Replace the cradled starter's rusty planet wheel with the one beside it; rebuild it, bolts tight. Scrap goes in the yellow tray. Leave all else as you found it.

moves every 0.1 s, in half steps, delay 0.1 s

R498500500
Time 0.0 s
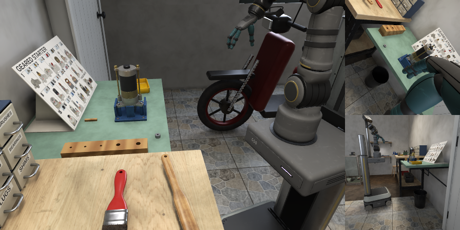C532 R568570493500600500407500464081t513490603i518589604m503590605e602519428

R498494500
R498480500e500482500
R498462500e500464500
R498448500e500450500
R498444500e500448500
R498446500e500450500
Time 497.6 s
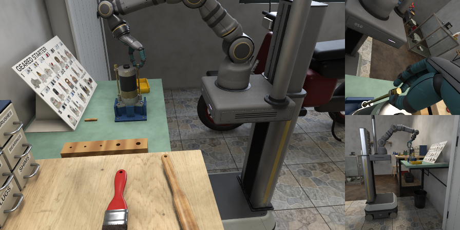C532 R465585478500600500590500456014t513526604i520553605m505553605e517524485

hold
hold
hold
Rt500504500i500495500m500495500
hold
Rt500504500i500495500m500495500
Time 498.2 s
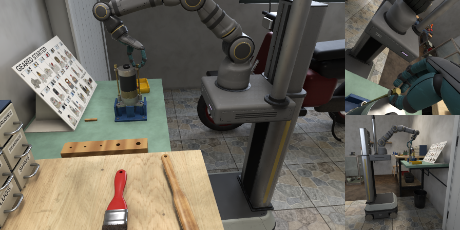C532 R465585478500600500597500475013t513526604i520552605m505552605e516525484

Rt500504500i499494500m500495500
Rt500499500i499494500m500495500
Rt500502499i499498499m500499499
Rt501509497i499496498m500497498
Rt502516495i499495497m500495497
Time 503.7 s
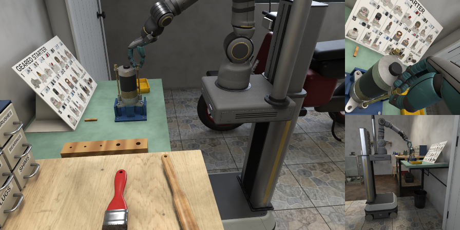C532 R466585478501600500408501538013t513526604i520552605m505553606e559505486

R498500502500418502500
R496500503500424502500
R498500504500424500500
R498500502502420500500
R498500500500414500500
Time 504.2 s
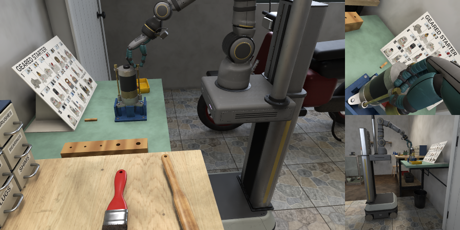C532 R466585478501600500403501476014t513526604i520553605m505553605e562505489

R496500498500408500500
R496500498500392500500
R496500500500376502500
R498500502498366502500
R498500502498362500500
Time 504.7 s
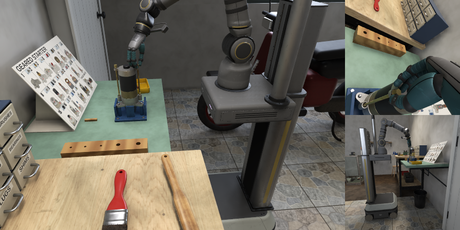C532 R465585478500600501452500412014t513526604i520553605m505553605e548507489

R500500500500362500500
R500500500500362500500
R500500500500362498500
R500500500500362498500
R500500500500362498500
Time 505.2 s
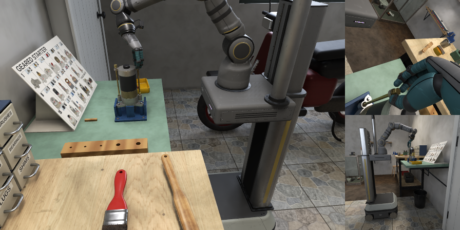C532 R465585478499600500556501417014t513526604i520553605m505553606e525517488

R500498500500372500500
R500498500500412500500
R500498500500458500500
hold
hold
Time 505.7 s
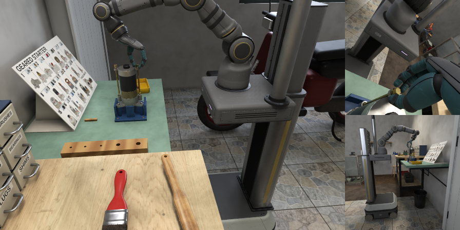C532 R465585478500600500597500475014t513527604i520553605m505553606e516525484

hold
Rt500505500i500495500m500494500
hold
Ri500494500
Rt500499500i500494500m500494500
Rt500501500i500496500m500499500
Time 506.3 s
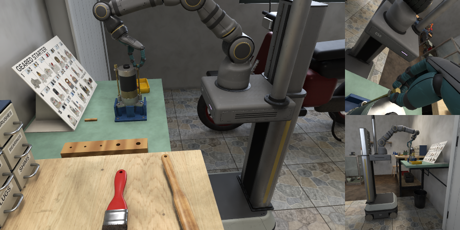C532 R465585478500600500597500475006t513529605i520548606m505548606e516525484

Rt500508498i499497499m500497498
Rt501515495i499496497m500495496
Rt502519493i498494497m499493496
R500500502500526500500i498493496
R502500502500572500500t501516494i498492497m499492496
R502500500500612500500i498491497m500493497e534468518
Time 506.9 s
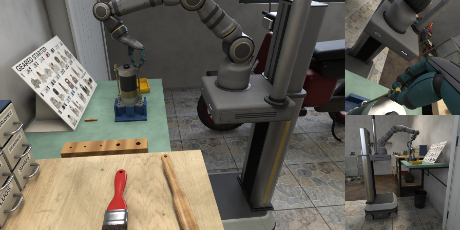C532 R465585478500600500596500471002t513532604i520547605m505545605e516525484

R502498500500632500500
R500498500498638500500
R500500500498640500500
R500500500498638500500
R500500500500638500500
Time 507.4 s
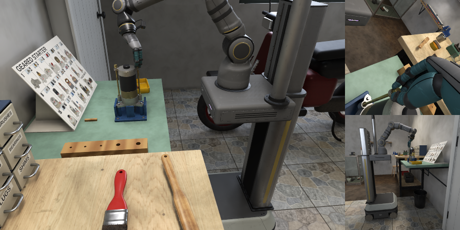C532 R465585478500600500530500404002t512531604i520546605m505545605e528515489

R500500500500638500500
R500500500500638500500
R500500500498630500500
R500500500498612500500
R500500500500598500500
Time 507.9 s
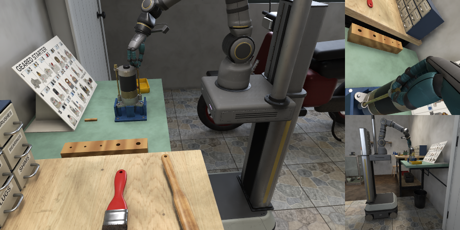C532 R465585478500600500430500429002t512531604i520546605m505545605e552506489

R500500498500588500500
R498500498500582500500
R498500498500576500500
R498500498500574500500
R498500498500578500500
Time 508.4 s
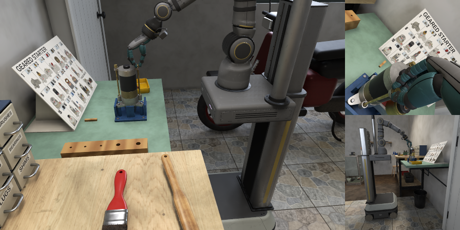C532 R466585478501600500400501492002t512532604i520546605m505545605e562505489

R498500500500586500500
R496500500502594502500
R496500500502608500500
R496500500502622500500
R496500500500634500500
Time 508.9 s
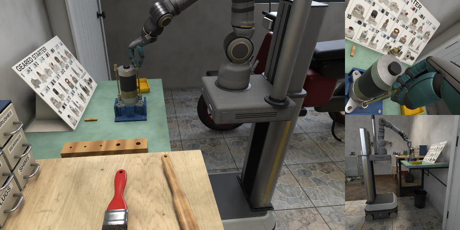C532 R466585478500600499418501558002t512532604i520546605m505545605e557505486

R496500502502638500500
R498500502500638500500t503516494i498491496m500494497
R498500502500638500500
R498500502500638500500
R498500502500636498500t503514495i498493497m500495497
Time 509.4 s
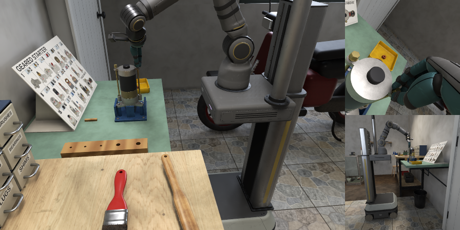C532 R466585478499600499511501599001t512532604i520546605m505545605e533513483

R498500502500600498500t501506498i499497499m500498499
R500500502500552498500t500499500i500501500m500501500
R500500502i500501500
Rt500498500i500502500m500502500
Rt501498500i500502500m500503500
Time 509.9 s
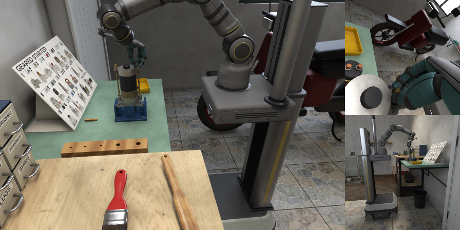C532 R465585478500600500570500571004t511530604i521547605m505546605e521520482

Rt501496500i500504500m500505500
Rt501495500i500504500
Rt501495500
Rt501495500i500501500
R500500502500498500500
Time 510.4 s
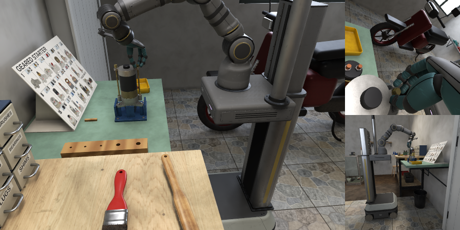C532 R465585478500600500570500572013t512526604i521552605m505551605e521521482

R500500502500462500500
R500500502500414500500t500500501
R500498500500378502500
R502498498502364502500
R500498500502362500500t500501500m500501500
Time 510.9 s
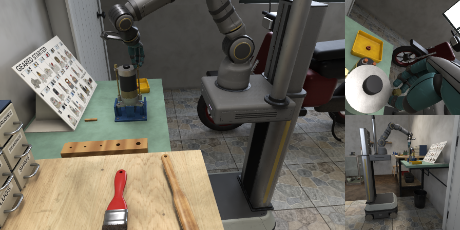C532 R465585478500600499524501597015t513524605i521552605m505551605e528515482

R500498502502362500500t500502500i500501500
R500498502500362500500
R498500498500362500500
R497500496500374500500
R498500500500390500500
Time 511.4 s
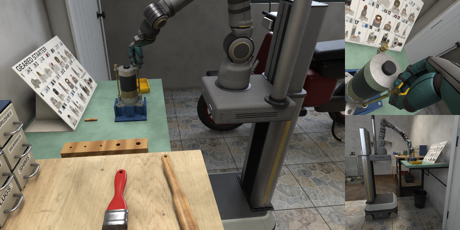C532 R466585478501600500425500566014t513526605i520552605m505552605e553506485

R498500502498402500500
R498500502500410502500
R496500502500418502500i499500500
R496500502500424502500
R498500502500424500500
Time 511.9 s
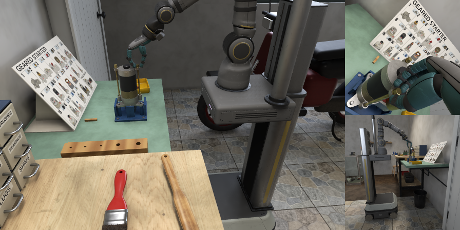C532 R466585478500600500400500498014t513526605i520553605m505552605e563505488

R498500502500420500500
R498500502500414500500
R496500500500406502500
R496500498500390502500i501500500
R496498498500374502500m501501500
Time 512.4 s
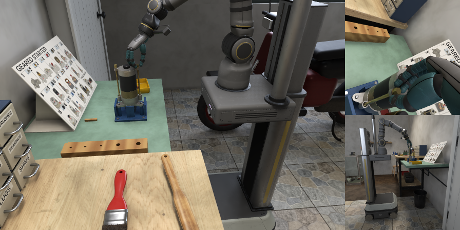C532 R466585478500600500422500437014t513526605i519553605m505552605e556505490

R498498500500364500500
R500500502500362500500
R500500502500362500500
R500500500498362500500
R500500500500362498500
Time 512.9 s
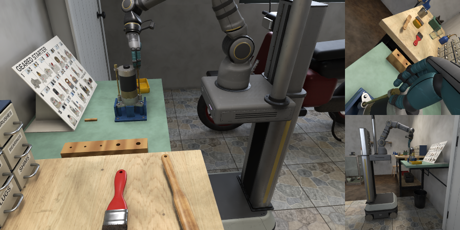C532 R465585478499600501518501402014t513526605i520552605m506553605e533512488

R500500500500362498500
R500500500500362500500
R500498500500374500500
R500498500500416500500
hold
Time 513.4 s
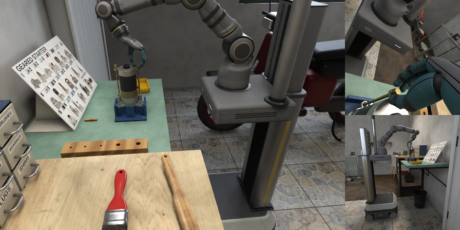C532 R465585478499600500594500467014t513526605i520552605m506553605e517524485

hold
hold
Rt500504500i500497500m500497500
Rt500506500i500495500m500495500
hold
Rt500506500i500495500m500495500
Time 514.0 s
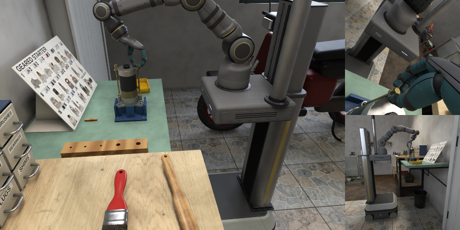C532 R465585478500600500597500475009t513529605i520550605m506551605e516525484

Rt500500499m500495500
Rt500503499i499499500m500499500
Rt501510496i499497498m499498498
R500500502t502516495i498495498m499496497
R500500502500510500500t502519493i498492497m499493496
R502500502500552500500
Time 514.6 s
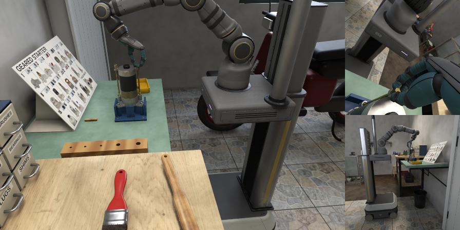C532 R465585478500600500597500475003t513531604i520547605m505548605e516525484

R502500500500596500500
R502500500500626500500t502516494
R500498500498636500500
R500498500498638500500
R500498500498638500500
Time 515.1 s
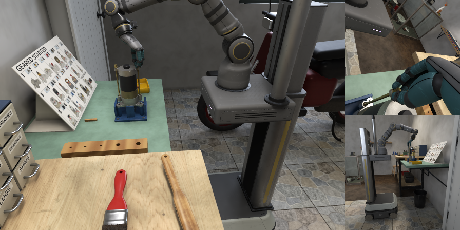C532 R465585478499600500558501419002t512533604i520547605m505547605e523519488

R500498500500636500500
R500498498500634500500
R500498498498634500500
R500498500498632500500
R500498500498620500500
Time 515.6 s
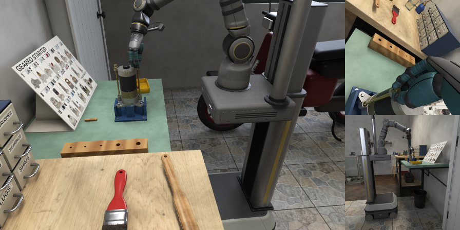C532 R466585478500600500455500410002t512533604i520547605m505547605e545508489

R498500500500606500500
R498500500500594500500
R498498500502584500500
R496498500500576502500
R496498500500574502500
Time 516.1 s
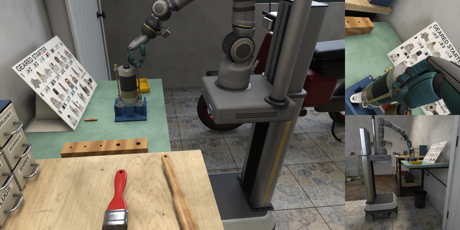C532 R466585478501600500404501473002t512533604i520547605m505548605e561505489

R496500500498576500500
R496500502498582500500
R496500502500586500500
R496500502500596500500
R496500503500612502500
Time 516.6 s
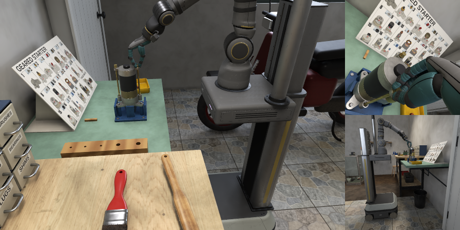C532 R466585478501600500406501534001t511533604i520546605m505548605e561505486

R496500503500628502500
R496498503500636502500
R498498504500638500500
R497500506498638500500t505515494
R499500506498638498500
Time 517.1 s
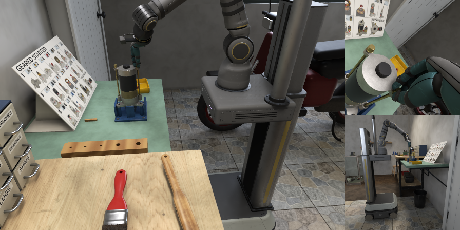C532 R465585477499600500474500597001t511533604i520546605m505548605e541509485

R499500506498636498500
R500500504500636498500
R502500504500636498500
R502498504500616498500t503508498i499496499m500495498e455540490
R502498502498570500500t501501500i500499500m500499500
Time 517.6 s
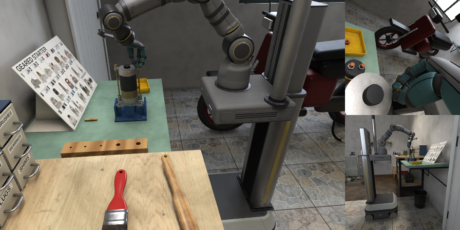C532 R465585478500600500573500569001t511533604i520546605m505548605e520521483

Rt502499500i500501500m500501500
Rt502498500i500502500m500502500
R500500500500502500500t501498500i500503500m500503500
R500500500t501498500i500503500m500503500
Rt501497500i500505500m500503500
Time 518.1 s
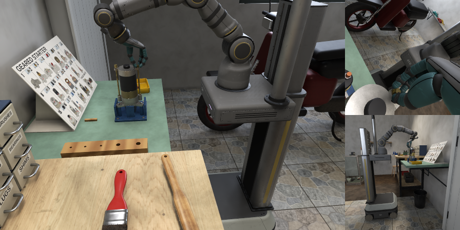C532 R465585478500600500590500543006t510530605i520548605m505550606e518523482

Rt501496500
Ri500502500m500501500
Rt501497500
R500500502500478500500
R500500502500434500500
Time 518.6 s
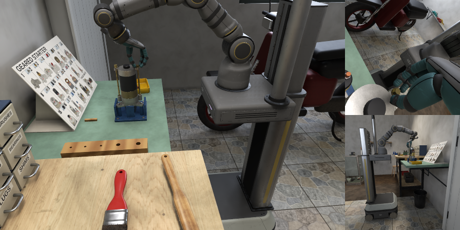C532 R465585478500600500590500543013t511527604i520552605m505553606e518524482

R500500500500394500500
R500500500500374500500t500499500
R500500500500368500500t499499500
R500500500500366500500
R500498500502366500500
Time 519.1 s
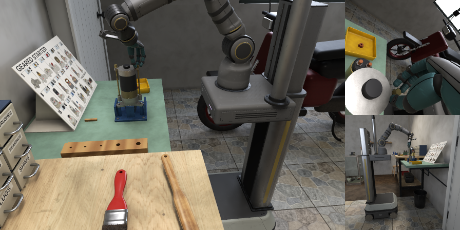C532 R465585478500600499537501593014t512526604i520552605m505553606e528516480

R502498500502368500500
R502498500502368500500t501500500
R500498500500368500500
R496498498500390502500
R494500497500434502500
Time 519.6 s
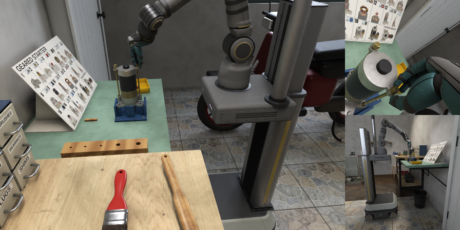C532 R466585478500600500437500578014t512526604i520551605m505553606e551506485

Ri500501500
hold
hold
Rt500501500i500498500m501497499
Rt500504500i500495500m501494499
Rm500495500
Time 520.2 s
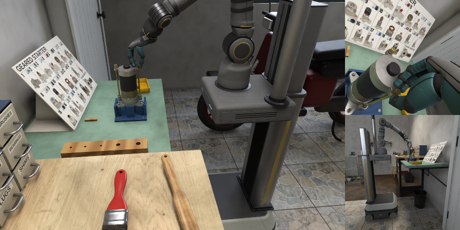C532 R465585478499600500418499557014t512526604i520552605m505552606e557505486

Rt500504500i500495500m500495500
Rt500504500i500495500m499500500
Rt500499500i500495500m500501500
Rt500502499i499498499m500498499
Rt501508497i498497498m500495498
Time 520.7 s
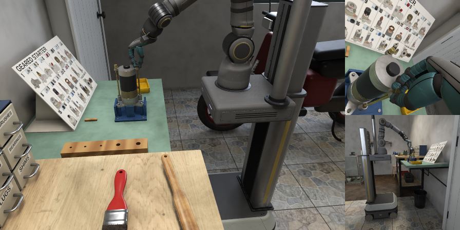C532 R465585478499600500418499557006t512529605i521546606m505548605e557505486

R500500502500504498500t502512496i498496497m500493497
R500500502500536498500
R500500502498576500500t501510497
R498500500500604500500
R498500500500614500500t500511496i499494498m499493497
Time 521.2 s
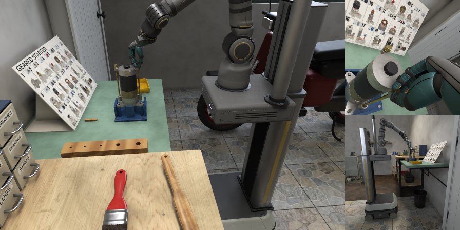C532 R466585478500600500431500572004t513530604i520545605m506548605e553506485

R498500500500614500500t501513495m499492496
R500500500500616500500t501514495i498493498m499491496
R500500502500616500500i498494498
R500500502500616500500
R500500502498614500500m500490495e428548497
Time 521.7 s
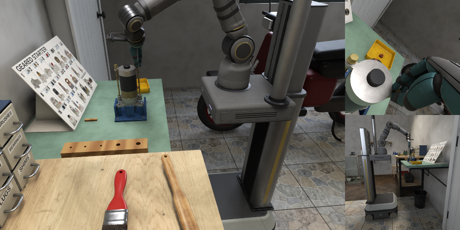C532 R465585478500600500515500599003t512531604i520545605m505548605e533513481

R500500500498610500500t501511496i499495498m500492496
R500500502500578500500t500504499i500498500m500497499
Rt500499500i500501500m499500500
R502500500500510500500t500499500m500501500
Rt500498500i500502500m500502500
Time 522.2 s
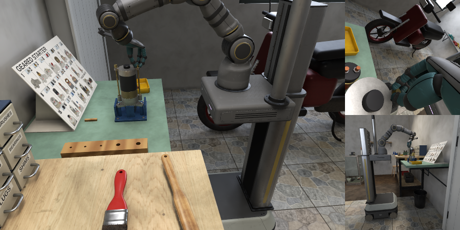C532 R465585478500600500576500565004t512530604i520545605m505548606e521521481

Rt500498500i500503500m500503500
Rt500497500i500504500m500504500
Rt500497500
Rt500497500i499502500
hold
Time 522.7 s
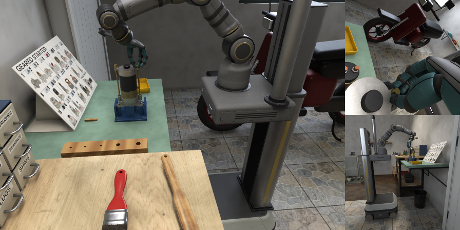C532 R466585478500600500576500565011t512527604i520549605m505552605e521521481

Ri499500500
Rt501499500i500499500
hold
Rt500501500
Rt500501500
hold
R498498502500496500500
R500492502500460500500
R500484500500416500500
R502480500500382500500t500501500
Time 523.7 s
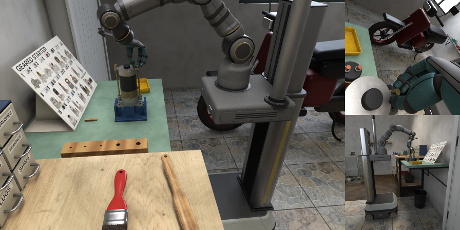C532 R465584478500600500566500575012t513526604i519549605m505553605e521521480

R502478500500372500500i500503500m500501500
R500480502500370500500t500500501
R500484502500372502500
R500490500500372502500
R500496500500372500500t500499500i501501500
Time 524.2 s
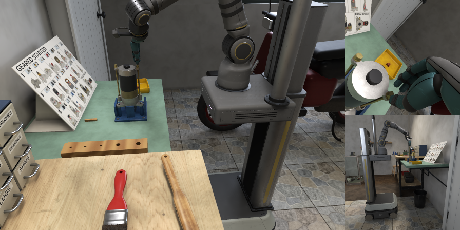C532 R465580478500600499472501596014t512526605i519552605m505553606e541509483

R500498500502370500500m501500500
R500500500500372500500
R500500500500384500500
R498498502500400502500
R496498502500410502500
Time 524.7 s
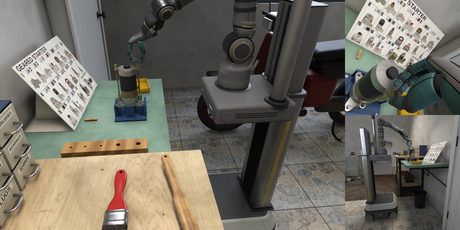C532 R466580478501600500405501531015t512525605i520553605m506553606e562505487

R498498504500414502500
R498500504500416500500
R498500502500416500500
R498500500500408500500
R496498500500396500500
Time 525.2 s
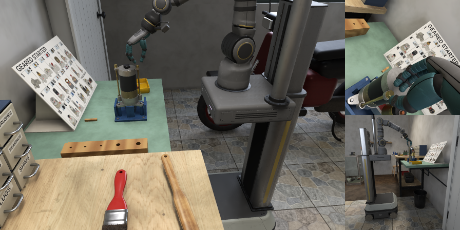C532 R466580478501600500406501465015t512525605i520553605m506553606e563505491

R496498500500386502500
R496498500498378502500
R496500500498372502500
R498500500498370500500
R500500500500370500500
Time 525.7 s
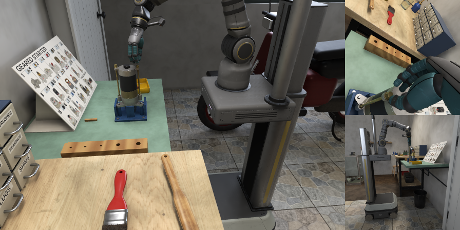C532 R465580478500600500472500404015t512525605i520553605m506553606e545508487

R502500500500370500500
R500500500500370500500
R500500500500370498500
R500500502500372498500
R500500500500372498500
